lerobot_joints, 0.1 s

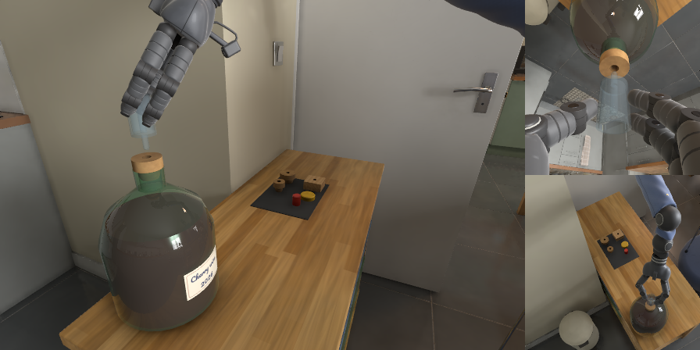R joints 118 23 -103 96 -60 2 48, 899 72 1090, 46 31 -83, -51 86 4, 32, tips 0 -28 176, 15 26 178, -15 27 178. Torso joints 559. Base. Camera 624 461 1171, 21 -89 -41, -97 -23 0
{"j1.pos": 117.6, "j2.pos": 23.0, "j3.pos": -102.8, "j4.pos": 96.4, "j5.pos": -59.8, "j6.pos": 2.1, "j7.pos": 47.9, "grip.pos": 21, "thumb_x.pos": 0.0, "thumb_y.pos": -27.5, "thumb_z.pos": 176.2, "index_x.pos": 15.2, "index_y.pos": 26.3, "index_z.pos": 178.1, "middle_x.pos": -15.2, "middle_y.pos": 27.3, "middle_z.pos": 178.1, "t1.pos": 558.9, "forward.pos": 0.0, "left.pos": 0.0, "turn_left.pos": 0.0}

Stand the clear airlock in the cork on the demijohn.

{"j1.pos": 117.3, "j2.pos": 23.1, "j3.pos": -103.6, "j4.pos": 96.9, "j5.pos": -58.8, "j6.pos": 1.5, "j7.pos": 48.2, "grip.pos": 11, "thumb_x.pos": 0.0, "thumb_y.pos": -24.7, "thumb_z.pos": 175.2, "index_x.pos": 15.2, "index_y.pos": 24.3, "index_z.pos": 177.5, "middle_x.pos": -15.2, "middle_y.pos": 25.1, "middle_z.pos": 177.5, "t1.pos": 559.2, "forward.pos": 0.0, "left.pos": -0.1, "turn_left.pos": 0.0}
